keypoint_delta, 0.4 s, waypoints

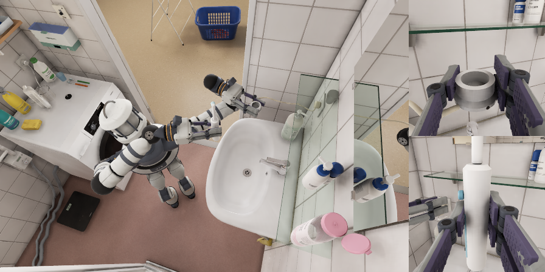R -18 681 411, 100 1 8, 8 0 -100, 25. L 147 747 538, 79 3 -61, -62 0 -79, 43. Camera 2053, -8 87 48, 100 9 0

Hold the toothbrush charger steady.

R524512501502493477498493526 L488565438454501474461501440
